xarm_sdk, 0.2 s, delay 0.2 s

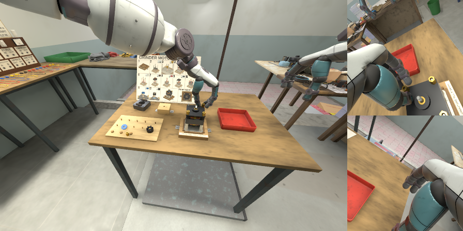R 726 -448 220, -1 0 -100, 100 -5 -1, 90, tips 22 3 153, 34 113 155, 9 113 154. L 725 -91 140, -1 1 -100, -12 99 1, 15, tips 21 -40 154, 34 -76 154, 9 -76 155. Base. Head 4 38. Camera 265 8 419, 79 6 -61, 7 -100 0
right.set_servo_cartesian([726.3, -448.2, 219.9, -179.5, 0.1, 87.0])
right.set_gripper_position(641)
right.move_thumb(21.6, 2.9, 153.3)
right.move_index(33.9, 113.2, 154.7)
right.move_middle(9.4, 112.9, 154.3)
left.set_servo_cartesian([724.5, -91.1, 139.8, 179.5, -0.5, -173.1])
left.set_gripper_position(108)
left.move_thumb(21.3, -40.3, 153.6)
left.move_index(33.8, -75.8, 154.3)
left.move_middle(9.2, -75.8, 154.6)
base.move(0.0, 0.0, 0.0)
head.move(4.3, 37.9)

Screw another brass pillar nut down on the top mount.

right.set_servo_cartesian([726.6, -449.0, 219.4, -179.5, 0.1, 87.0])
right.set_gripper_position(644)
right.move_thumb(21.6, 2.5, 153.2)
right.move_index(33.8, 113.5, 154.7)
right.move_middle(9.4, 113.1, 154.3)
left.set_servo_cartesian([722.9, -91.9, 140.6, 180.2, -0.1, -149.1])
left.set_gripper_position(104)
left.move_thumb(21.7, -40.8, 153.4)
